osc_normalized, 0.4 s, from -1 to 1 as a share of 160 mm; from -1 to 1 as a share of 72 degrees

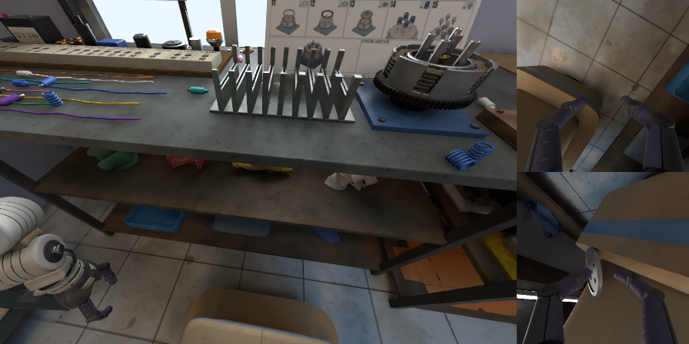R 38 -260 239, 73 55 -41, -68 57 -45, 34, tips 0 -25 146, 0 25 146. L 177 401 416, -11 0 -99, 86 51 -10, 50, tips 0 34 146, 0 -33 147. Base. Head 8 49. Camera 182 12 963, 64 9 -76, 14 -99 0

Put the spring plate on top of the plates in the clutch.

[0.089, 0.068, -0.004, 0.006, 0.002, 0.001, 0.47, 0.000, 0.000, 0.000, 0.000, 0.000, 0.000, 0.000, 0.000, 0.000, 0.000, 0.000, 0.000, 0.20, 0.000, 0.000, 0.000, 0.000, 0.000, 0.000, 0.000, 0.000, 0.000, 0.000, 0.000]
